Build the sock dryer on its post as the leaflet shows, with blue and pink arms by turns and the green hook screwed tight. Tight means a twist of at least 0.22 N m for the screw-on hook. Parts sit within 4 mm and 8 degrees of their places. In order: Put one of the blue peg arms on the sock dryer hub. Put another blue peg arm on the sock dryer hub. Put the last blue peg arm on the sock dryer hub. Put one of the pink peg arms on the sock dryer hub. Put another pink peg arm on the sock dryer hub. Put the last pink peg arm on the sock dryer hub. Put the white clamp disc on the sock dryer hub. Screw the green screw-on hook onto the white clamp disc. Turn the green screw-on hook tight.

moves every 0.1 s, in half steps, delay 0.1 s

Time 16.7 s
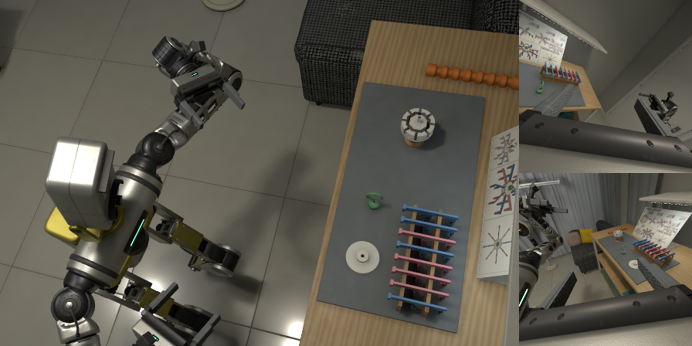C564 R419773304558529576581490443110e355818239 L434757404560514421431460440110e420815470

hold
R500496500 L500496500
R500486500e500488500 L500486500e500488500
R500474500e500474500 L500474500e501476498
R500464500e498464499 L500464500e502464497
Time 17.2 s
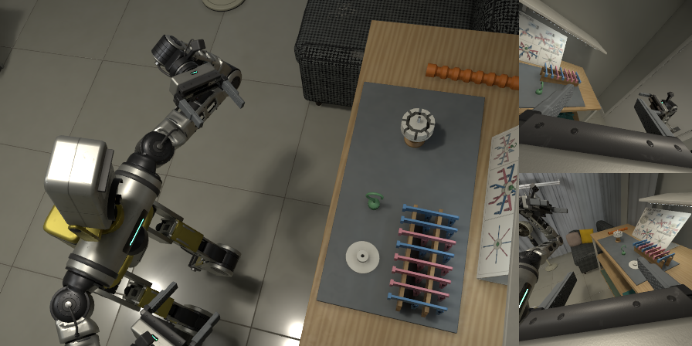C564 R419771304558529576581490443110e356817239 L434755404560514421431460440110e420813470

R500456500e500456500 L500456500e498454503
R500448500e504452501 L500448500e492448509
R500450500e504454501 L500450500e493450507
R500458500e500458500 L500458500e499456502
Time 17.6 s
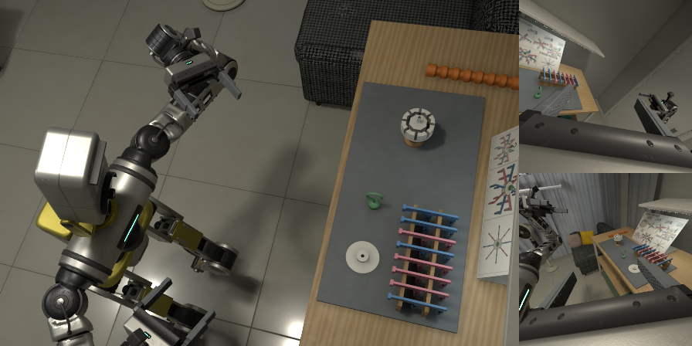C564 R419760304558529576581490443110e356807239 L434744404560514421431460440110e419803471

R500464500e498462499 L500464500e502464497
R500462500e500462500 L500462500e501464498
R500460500e500460500 L500460500e501460498
R500462500e500460500 L500460500e501460498
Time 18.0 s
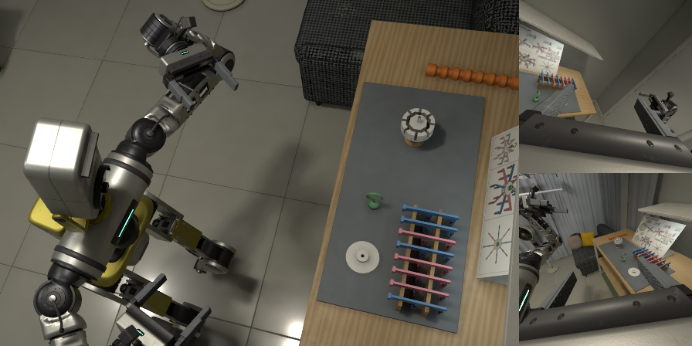C564 R419751304558529576581490443110e356798239 L434735404560514421431460440110e419794471

R500462500e498462499 L500462500e501462498
R500462500e500462500 L500462500e501462498
R500460500e500460500 L500460500e499460502
R500462500e500462500 L500462500e500462500
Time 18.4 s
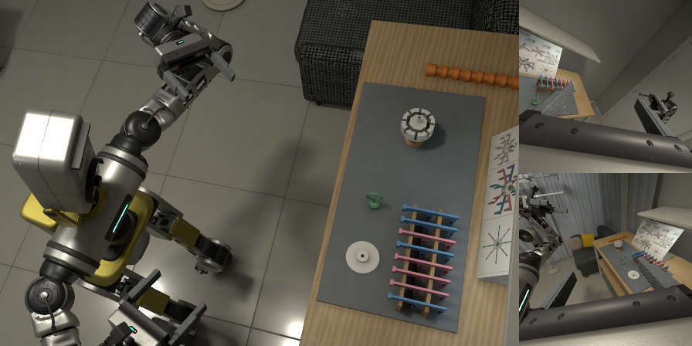C564 R419743304558529576581490443110e356790239 L434727404560514421431460440110e419786471

R500462500e500464500 L500464500e500464500
R500464500e500464500 L500464500e501464498
R500472500e496470499 L500470500e507470493
R500484500e493480500 L500482500e511484491
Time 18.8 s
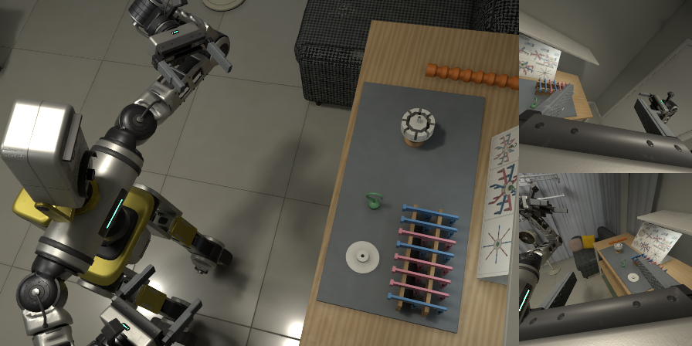C564 R419735304558529576581490443110e356781239 L434718404560514421431460440110e419777471

hold
hold
hold
hold
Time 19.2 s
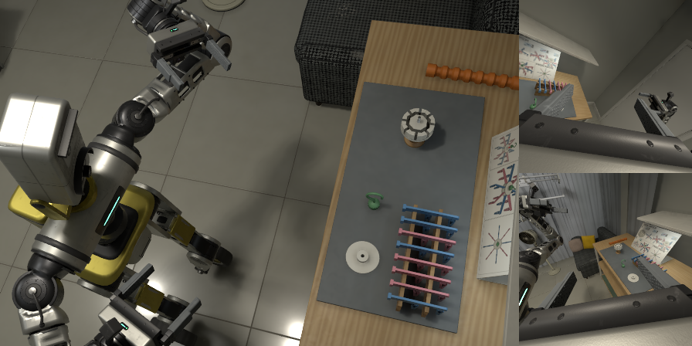C564 R419734304558529576581490443110e355779239 L434717404560514421431460440110e420775470

hold
B501500502
B504500508
B510500518
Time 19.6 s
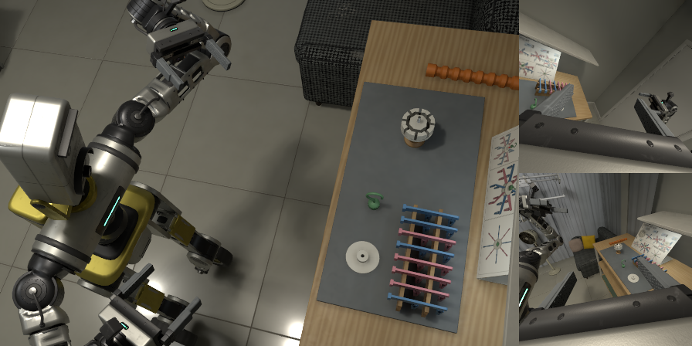C564 R419734304557529577582490443110e356779239 L434717404560514421431460440110e420775470

B516500529
R504500501 B522501539
L502500501 B527501549
B532502557
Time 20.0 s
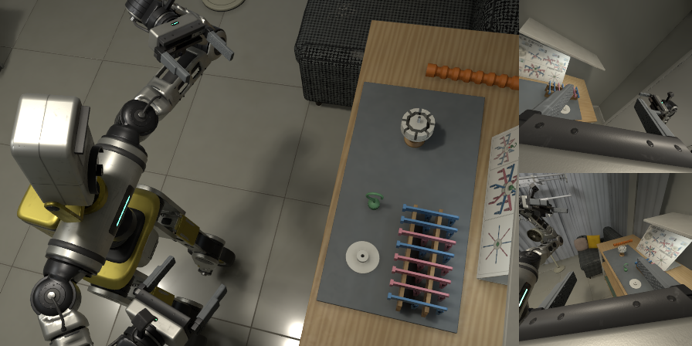C564 R435733311548529583588490453110e381779239 L437717412569514429439460432110e416775476

R502500501 B535502564
L502502501 B538502569
B540503573
B542503576
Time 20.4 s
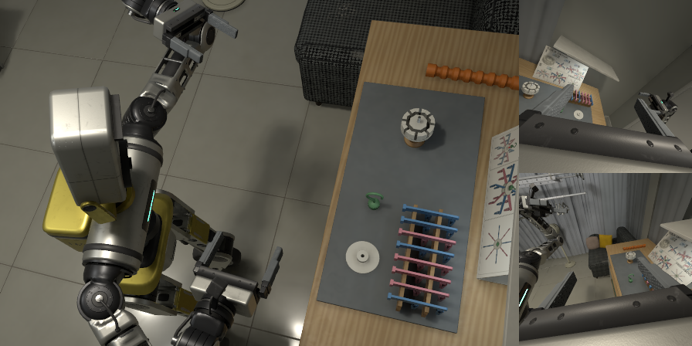C564 R457733324532529590595490470110e411779242 L441717424581514443452460422110e410775482

R501500503 B543503578
B542503577
B541503575
B539503572
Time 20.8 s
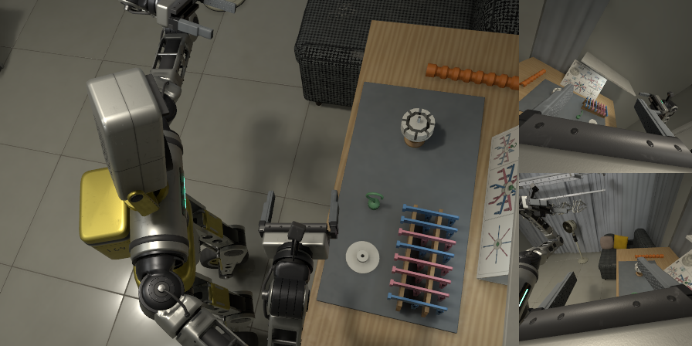C564 R482734347509529595599490493110e456779257 L442717441592514464472460413110e398775489

B537503567
B533502560
B529501553
B524501544
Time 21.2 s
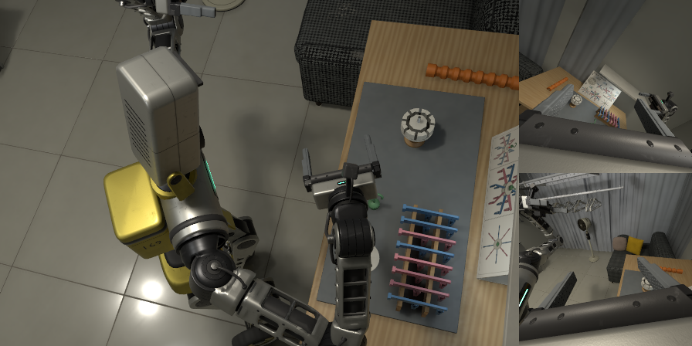C564 R497734371490529595599490513110e492779278 L440717455598514483490460409110e387775493

R499500497 B519501535
B513500525
L499498497 B508500514
R498498496 L501498496 B503500503
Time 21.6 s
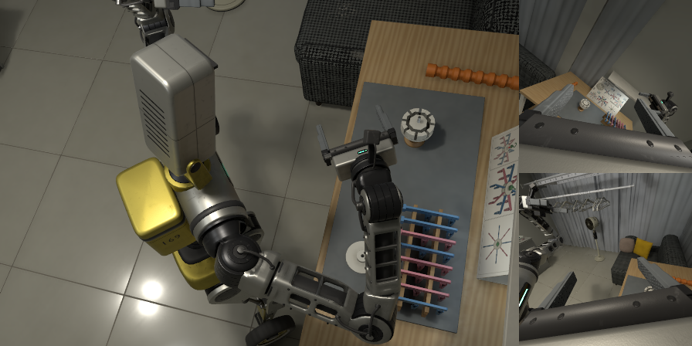C564 R503734383481529594597490523110e509779293 L438717461599514492499460409110e380775495

B500500493
B499500483
B500500473
R501500498 B500500464
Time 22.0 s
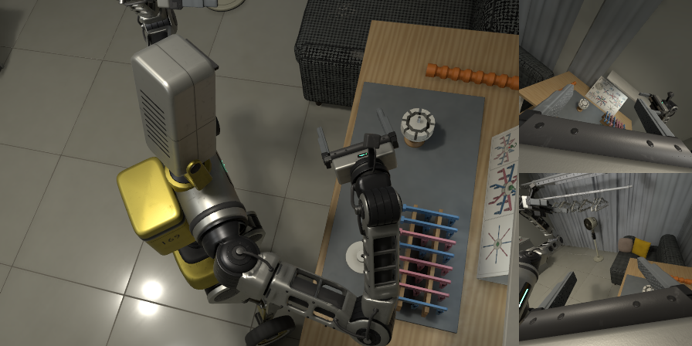C564 R504733380484529594598490520110e508779291 L441717460598514489496460409110e383775495

L503500499 B500500456
B500500448
R501500498 B500500441
B500500435
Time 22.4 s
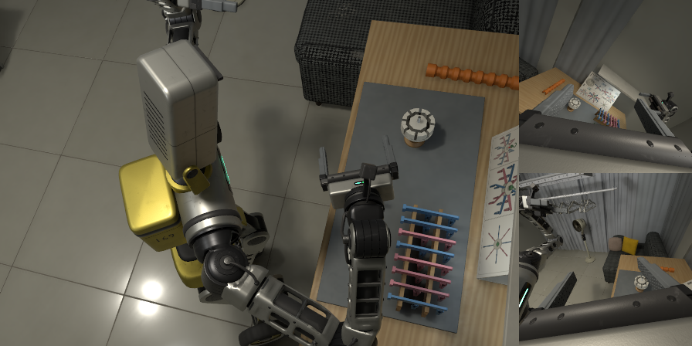C564 R505733366498529596599490505110e497779278 L455717454596514475483460410110e400775497

B501500430
R498500499 B501500426
B500500423
L501500498 B499500421
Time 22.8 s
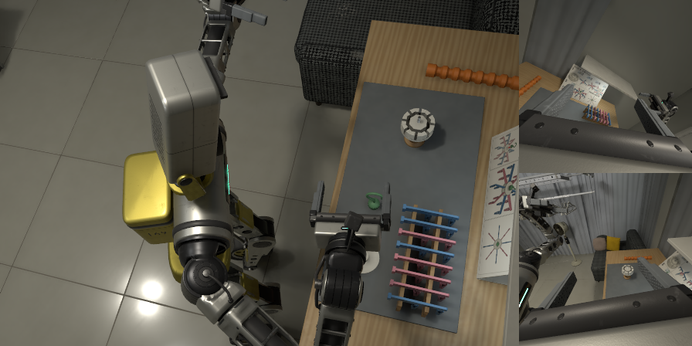C564 R502733344519529594598490483110e476779261 L473717441588514455463460416110e428775496

B500500421
R500500500 B500500422
B500500424
B500500427
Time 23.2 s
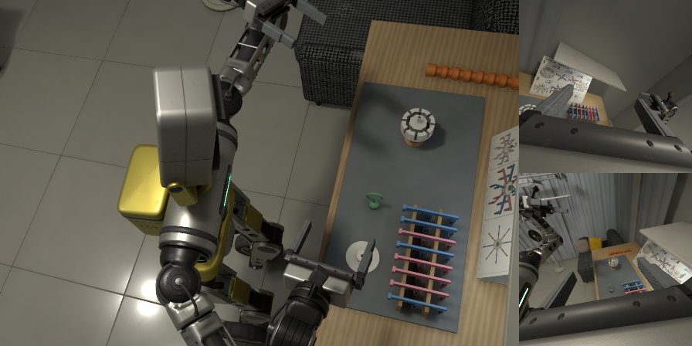C564 R494733321541529586591490460110e448779247 L489717423574514435444460428110e459775487

B500500432
L499500502 B500500438
B500500444
B500500451
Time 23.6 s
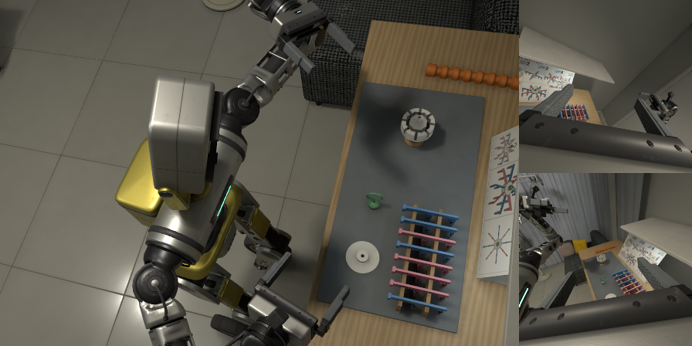C564 R482733303559529575580490441110e417779241 L499717403558514420429460442110e487775470

B500500460
R502500501 B500500469
L501500503 B500500478
B500500487
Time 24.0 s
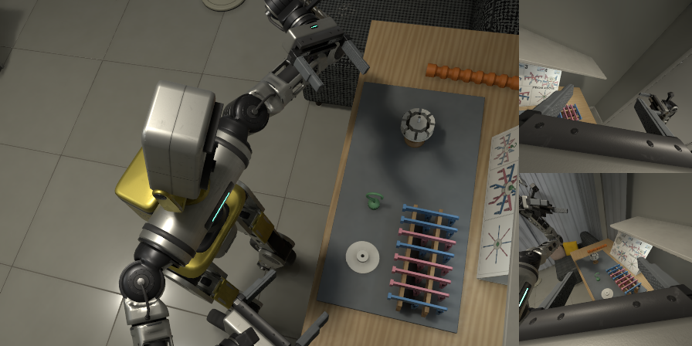C564 R475733296566529569574490433110e406779240 L502717394550514415424460449110e496775462

R501500503
L499500502
hold
hold
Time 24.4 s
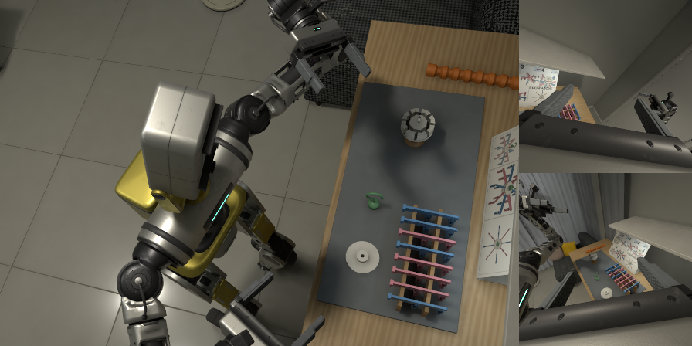C564 R474733296567529568573490432110e403779240 L503717393549514414423460450110e498775460

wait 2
L508502498501500503500
L525508495501498506500
L546516490502494511500e511512488
L564526483503492517500e515514481
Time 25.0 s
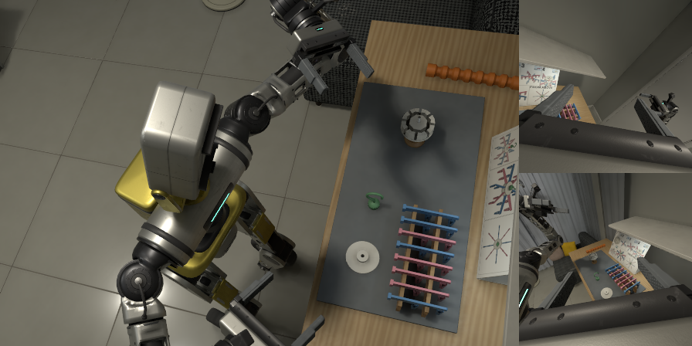C564 R474733296567529568573490432110e403779240 L505718393549515414425458449110e498776460

L579538479507490522500e516518480
L594554472509488526500e516520477
L603570466513486528500e517520471
L607592459519484530500e520528467
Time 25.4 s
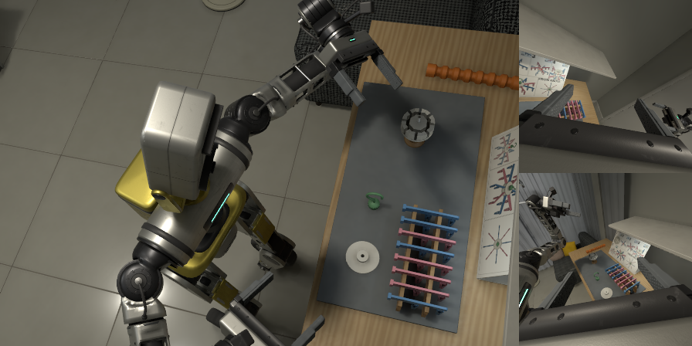C564 R474733296567529568573490432110e403779240 L522726388552527419436449442110e502779455

L604612454523484530500e519528462
L596630451527484531500e518530459
L586644452533482530500e516532458
L571654452538484526500e515532457
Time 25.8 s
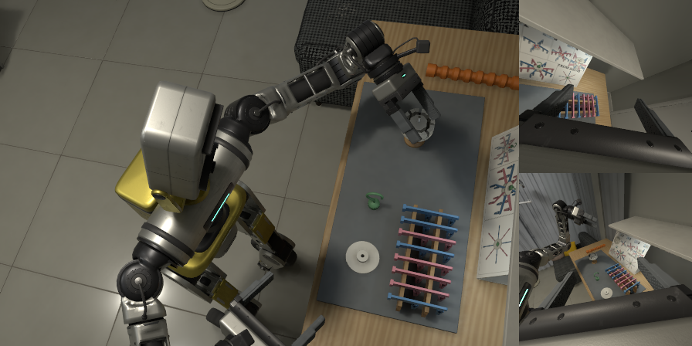C564 R474733296567529568573490432110e403779240 L545750378551552431456448427110e506786447

L555656455540488523500e511534455
L539656461541490518500e508532457
L524648468541492514500e504528462
L513634477541494511500e504526466
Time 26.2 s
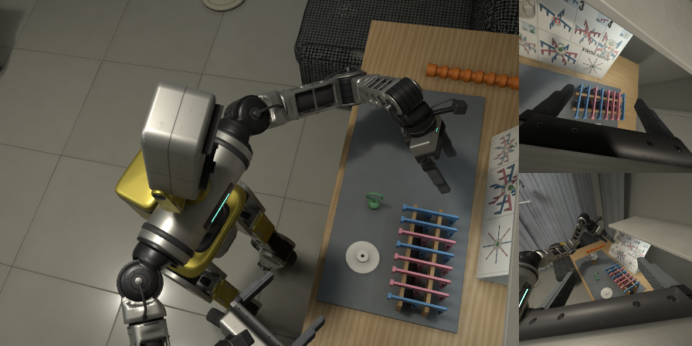C564 R474733296567529568573490432110e403779240 L558784368545578456472465411110e509793437

L504614483537496506500e502524468
L499594487531498504500
L496574492525500502500
L495554494519500501500
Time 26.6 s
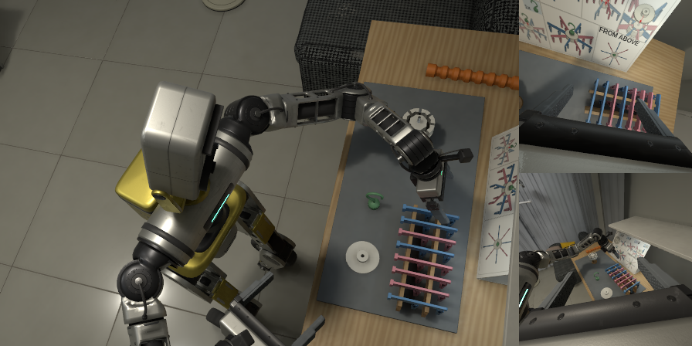C564 R474733296567529568573490432110e403779240 L559810364540590481476490403110e510798430

L495534497512500501500
L498514499507500500500
hold
L500500500
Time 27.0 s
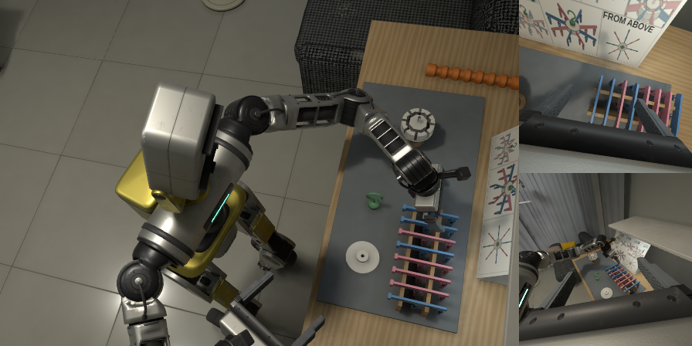C564 R474733296567529568573490432110e403779240 L559819363540591490476500403110e510800428

hold
L500500500500500500494
L499494502
L499488502500500500472
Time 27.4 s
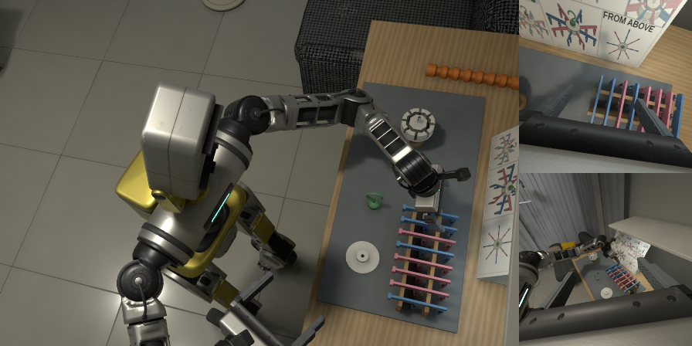C564 R474733296567529568573490432110e403779240 L559818364540591491476501403104e510799428

L497486505e504484512
L493488507499502502470e504480519
L490492510e499488519
L487498513499502502471
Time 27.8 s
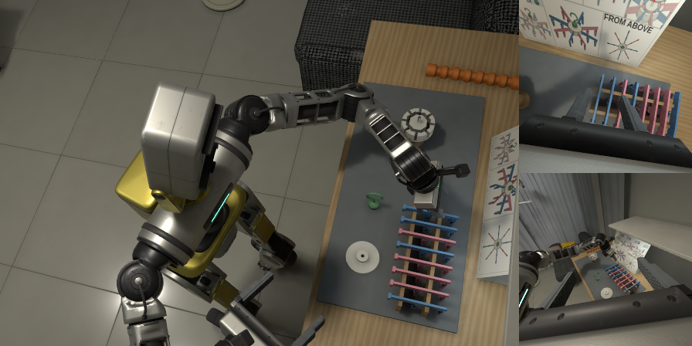C564 R474733296567529568573490432110e403779240 L557816365539591490475500403050e510797430

L487506513
L488518514500502500500
L492532509500502500500
L498548503
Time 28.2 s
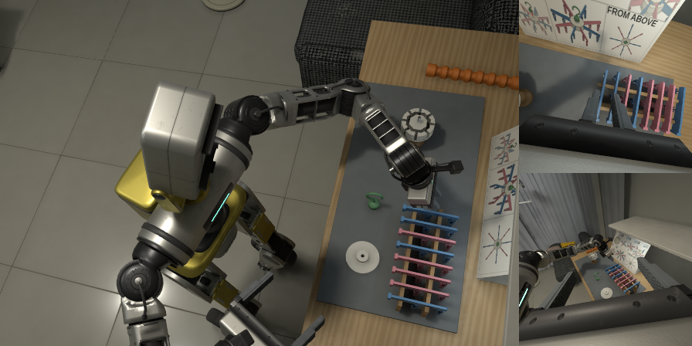C564 R474733296567529568573490432110e403779240 L555818368539591489474500404022e509797434

L500544500
L500530500
L500516500
L500508500
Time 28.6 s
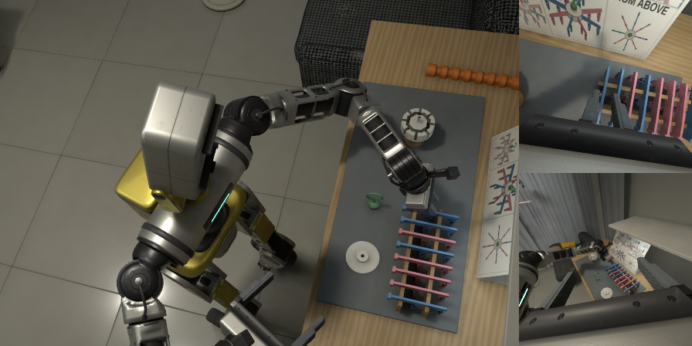C564 R474733296567529568573490432110e403779240 L555827368539592489474500404022e506800436

hold
hold
L500502500
L500508500
L500518500
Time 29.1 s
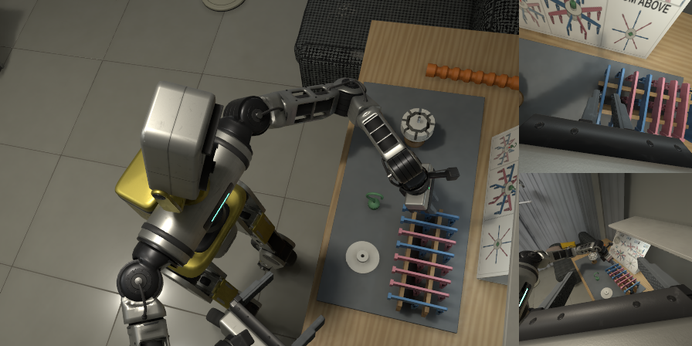C564 R474733296567529568573490432110e403779240 L555827368539592489474499404022e506800436

L500534500
L500546500
L500548500
L498540499
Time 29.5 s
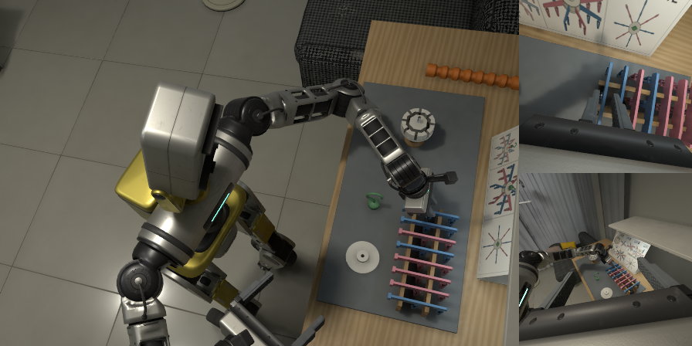C564 R474733296567529568573490432110e403779240 L555834368539592489474500404022e504802437

L498526499
L500516500
hold
L500504500
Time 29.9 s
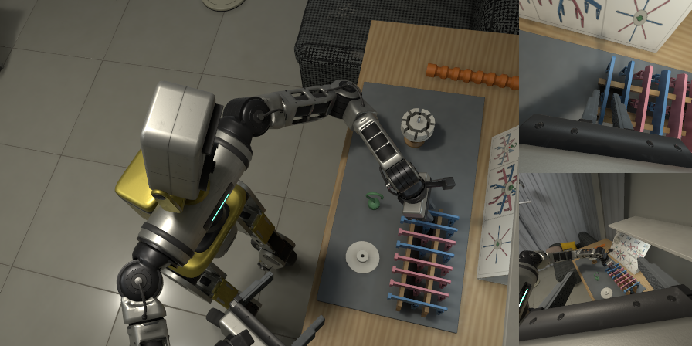C564 R474733296567529568573490432110e403779240 L554841368539592489474499404022e503804438

L500500500500500500478
L500500500
hold
hold
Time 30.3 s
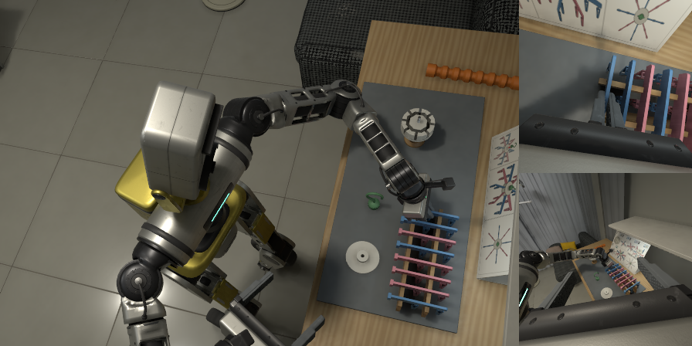C564 R474733296567529568573490432110e403779240 L554841368539592489474500404005e503804438

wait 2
L500488500
L500472500
L500448500
L500428500
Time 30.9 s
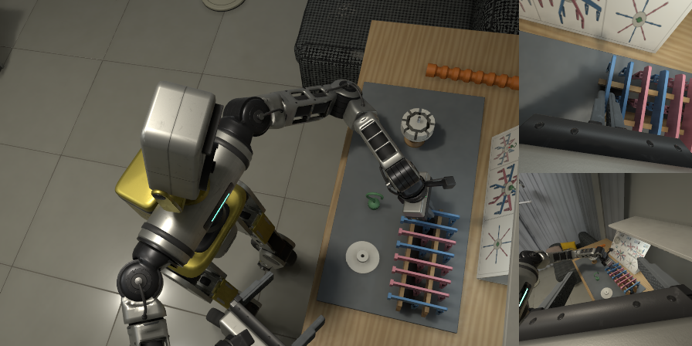C564 R474733296567529568573490432110e403779240 L554838368539592489474500404005e503803438

L500410500
L501404506502498501500
L503414524502488501500e520460499
L506430545499478502500e513452521
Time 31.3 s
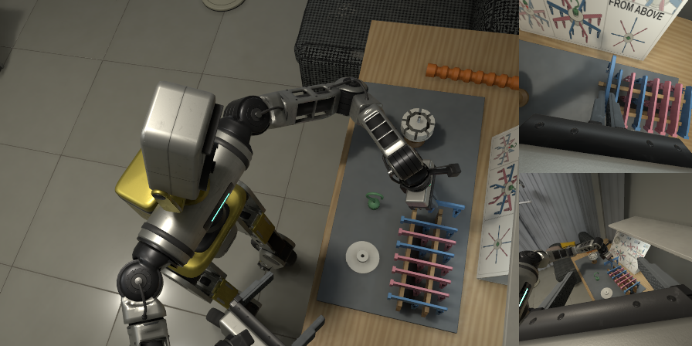C564 R474733296567529568573490432110e403779240 L555820368539592490474500403005e508797435

L507454561499470502500e502450540
L507474568500466500500e494462542
L509486569500464500500e487478537
L508494571500464500500
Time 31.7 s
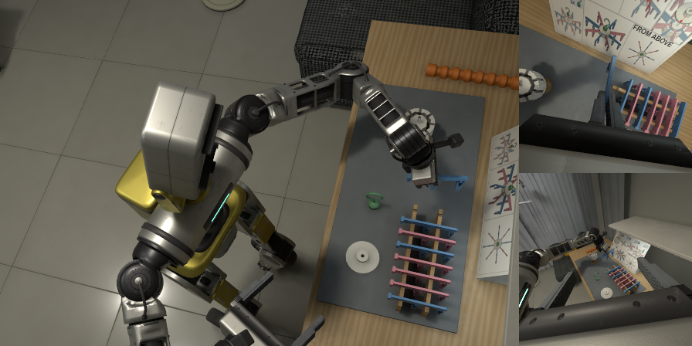C564 R474733296567529568573490432110e403779240 L556808380540592498495499400005e509787442

L508498571502464501500
L508498571502466501500
L508498571500466500500
L506500569500464500500
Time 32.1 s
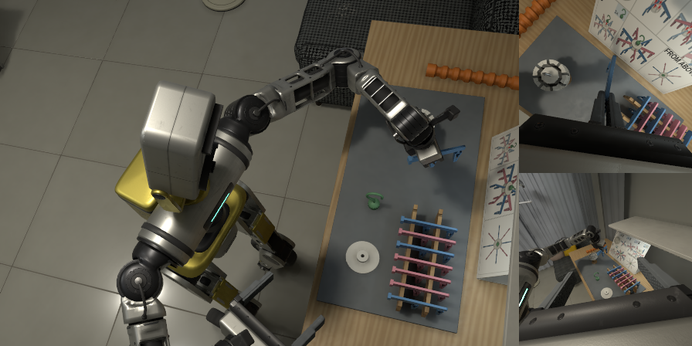C564 R474733296567529568573490432110e403779240 L557807396538592508522500402005e505784450

L506500569500464500500
L506500567503466499500
L505500557503472499500
L506500545500476500500
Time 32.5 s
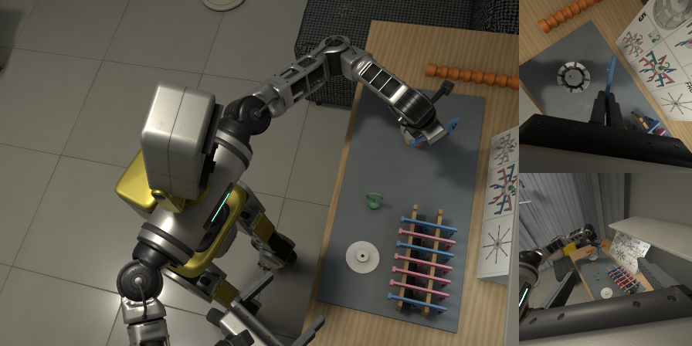C564 R474733296567529568573490432110e403779240 L559807411535592519547500412005e500781457

L503500531500484500500
L500500517500492500500
L500500507500496500500
hold
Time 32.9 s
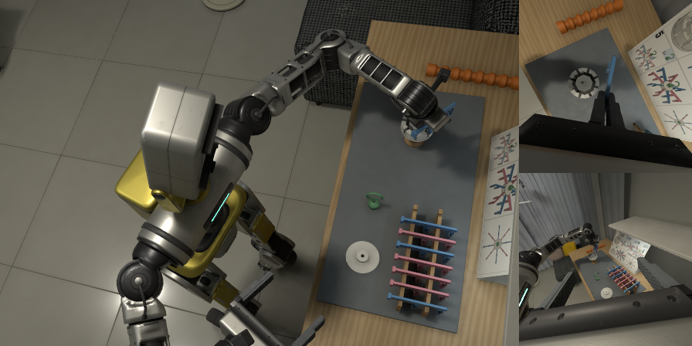C564 R474733296567529568573490432110e403779240 L559807419532592523558500419005e498779459

hold
L500500500
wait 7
L502500508500496500500
L501500520500490500500
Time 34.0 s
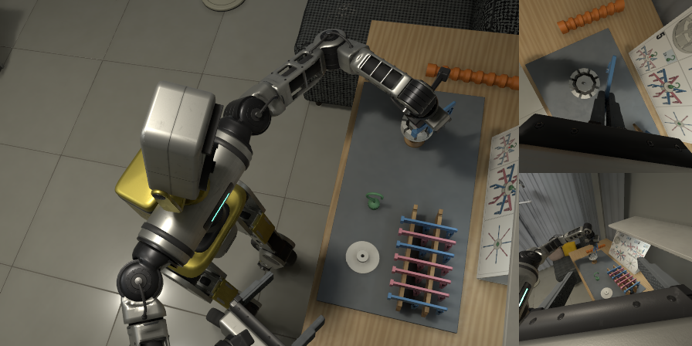C564 R474733296567529568573490432110e403779240 L559807419532592524559500419005e498779460

L501498534500480500500
L502498550500474500500
L503500560500468500500
L503502567500464500500
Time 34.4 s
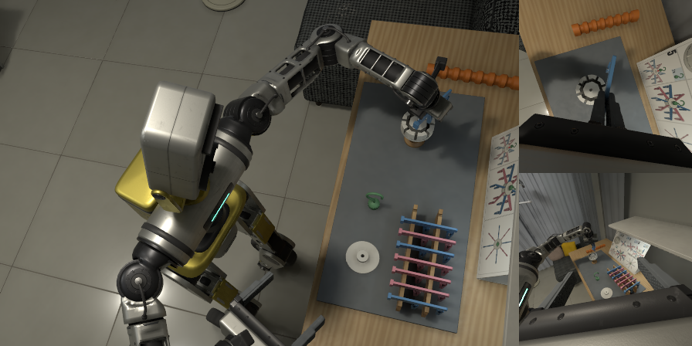C564 R474733296567529568573490432110e403779240 L560807428528592528572500430005e496776462

L503504570500464500500
L503508567500464500500
L503516567500464500500
L503526567500466500500
